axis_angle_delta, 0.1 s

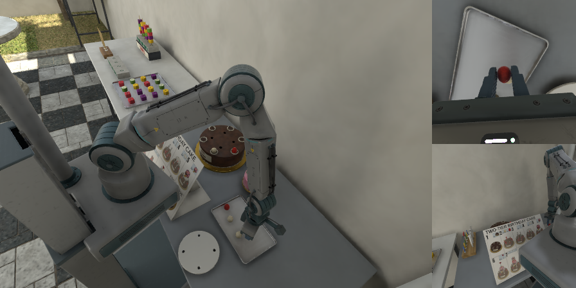R 296 -364 66, 0 -1 -100, -98 -19 0, 23. Base. Camera -86 -489 882, 54 46 -70, 69 -72 6

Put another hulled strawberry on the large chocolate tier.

position: 2.3 5.2 2.7; rotation: 0.03 0.24 0.97 2.1; gripper: 2.1
base: 0.0 0.0 0.0
